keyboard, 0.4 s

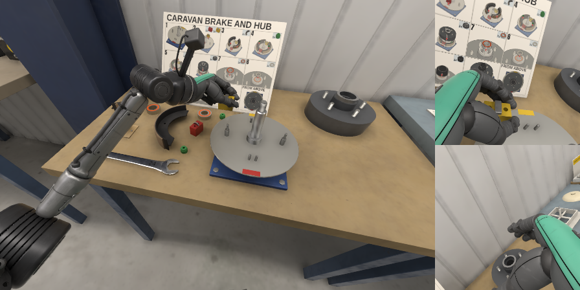R 316 -14 289, -17 50 85, 96 -13 26, 96, tips 15 -12 123, 21 106 124, 4 106 125, -13 107 122, -28 104 102. L 53 247 395, 82 58 2, 2 1 -100, 12, tips 17 -35 123, 23 -60 124, 7 -63 125, -10 -43 56, -22 -42 51. Base. Head -8 32. Camera 380, 3 73 69, 100 -4 0

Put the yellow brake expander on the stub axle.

L> d57 f8 s1 e11 x12 thumb -1 0 0
